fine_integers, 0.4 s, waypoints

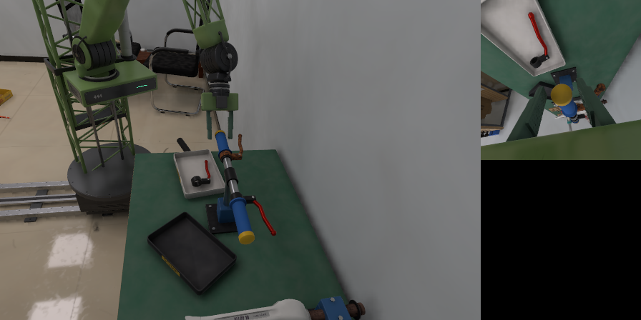R 834 66 159, 45 -28 -85, 52 85 0, 54. Camera 1390 -451 694, -52 58 -63, 68 73 12
83385,6587,15916,7014,24987,-2038,5440

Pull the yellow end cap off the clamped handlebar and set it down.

83377,6599,15928,7017,24986,-2033,0
